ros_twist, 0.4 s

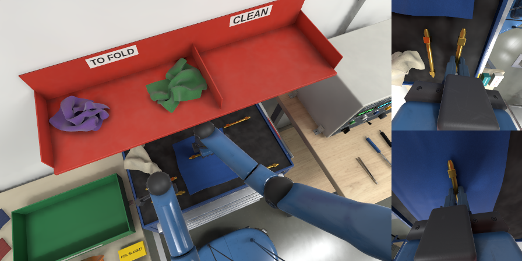R 577 9 17, 0 0 -100, 100 -2 0, 10. L 451 213 39, 1 0 -100, -100 9 -1, 10. Base. Camera 238 157 991, 42 -14 -90, -37 -93 -2

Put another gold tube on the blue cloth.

right_twist: {linear: {x: 0.000, y: 0.000, z: -0.001}, angular: {x: 0.00, y: 0.00, z: 0.00}}
right_gripper: {position: 0.030}
left_twist: {linear: {x: 0.000, y: 0.000, z: 0.000}, angular: {x: 0.00, y: 0.00, z: 0.00}}
left_gripper: {position: 0.000}
cmd_vel: {linear: {x: 0.000, y: 0.000}, angular: {z: 0.000}}
